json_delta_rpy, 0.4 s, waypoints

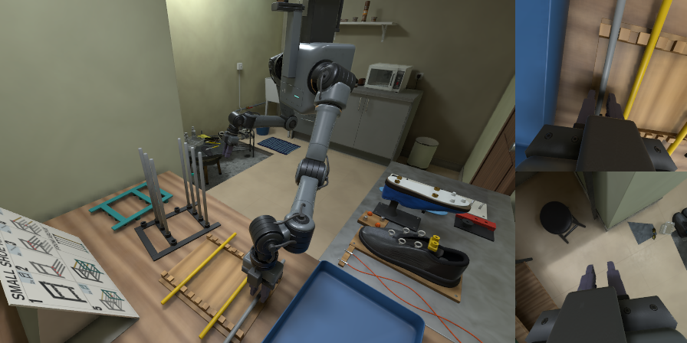R 352 -207 45, 30 0 -96, 21 -98 6, 24. L 439 629 36, 5 4 -100, 61 -79 0, 23. Base. Camera 585 985 644, -29 -81 -51, -95 32 3

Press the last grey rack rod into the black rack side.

{"right": {"position": {"x": 0.1, "y": 0.2, "z": 0.0}}, "left": {"position": {"x": -1.4, "y": -0.7, "z": -17.3}, "rotation": {"roll": -2.1, "pitch": 3.0, "yaw": -0.1}}, "base": {"forward": -0.2, "left": 0.2, "turn_left": 0.0}}
